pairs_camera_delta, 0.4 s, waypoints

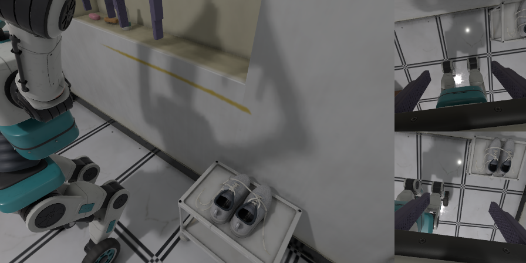R -147 -268 562, -1 73 68, 77 44 -46, 125. L -336 -416 747, -2 73 68, 79 43 -44, 128. Camera 1369, 2 -73 -68

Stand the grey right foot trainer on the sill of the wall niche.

R: position x=+47 y=+97 z=+42 rotation rx=+4.3 ry=+15.5 rz=+6.2 grip=-30 | L: position x=+1 y=+0 z=+0 rotation rx=+0.0 ry=+0.0 rz=+0.0
